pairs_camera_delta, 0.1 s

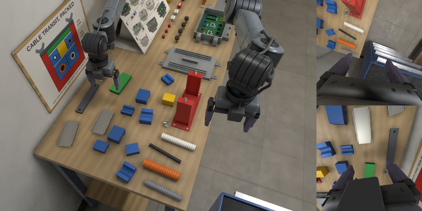R -215 -87 1008, 0 58 82, -98 -15 11, 94. L 187 47 675, 0 58 81, 98 15 -11, 94. Base. Camera 894, 0 -58 -81

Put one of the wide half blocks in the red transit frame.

R: position x=+0 y=+0 z=+0 | base forward=+0 left=+0 turn_left=+6.3
